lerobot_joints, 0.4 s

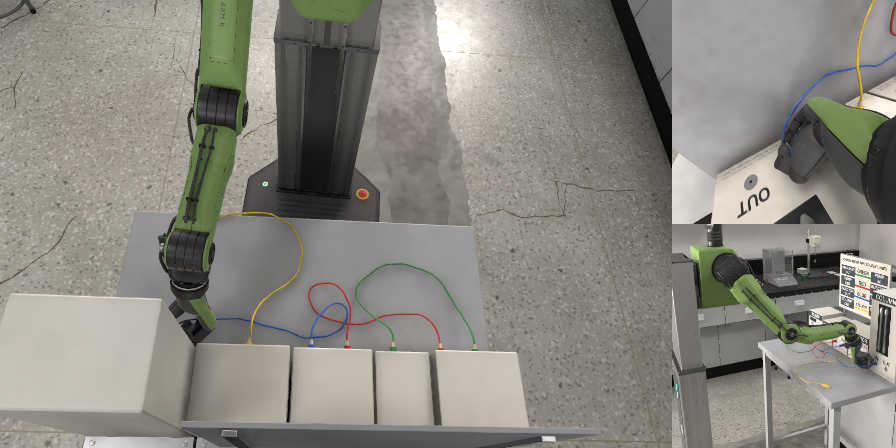R joints 34 2 56 -60 -123, 681 -238 43, 67 -54 -51, -5 65 -76, 0, tips 19 37 105, 19 53 107, 7 44 63, -10 43 56. Torso joints 808. Base. Camera 898 12 1008, -47 4 -88, -7 99 9
{"j1.pos": 33.9, "j2.pos": 2.4, "j3.pos": 56.2, "j4.pos": -59.8, "j5.pos": -122.7, "grip.pos": 0, "thumb_x.pos": 18.6, "thumb_y.pos": 37.3, "thumb_z.pos": 105.0, "index_x.pos": 19.0, "index_y.pos": 52.9, "index_z.pos": 107.4, "middle_x.pos": 6.8, "middle_y.pos": 44.5, "middle_z.pos": 63.1, "ring_x.pos": -10.2, "ring_y.pos": 42.9, "ring_z.pos": 56.4, "t1.pos": 807.8, "forward.pos": 0.0, "left.pos": 0.0, "turn_left.pos": 0.0}

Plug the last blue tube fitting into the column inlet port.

{"j1.pos": 29.7, "j2.pos": 1.6, "j3.pos": 66.5, "j4.pos": -65.4, "j5.pos": -119.7, "grip.pos": 16, "thumb_x.pos": 17.0, "thumb_y.pos": 26.0, "thumb_z.pos": 106.3, "index_x.pos": 16.9, "index_y.pos": 67.7, "index_z.pos": 107.5, "middle_x.pos": 5.8, "middle_y.pos": 43.4, "middle_z.pos": 73.4, "ring_x.pos": -10.1, "ring_y.pos": 40.1, "ring_z.pos": 65.9, "t1.pos": 807.9, "forward.pos": 0.5, "left.pos": 0.0, "turn_left.pos": 0.1}
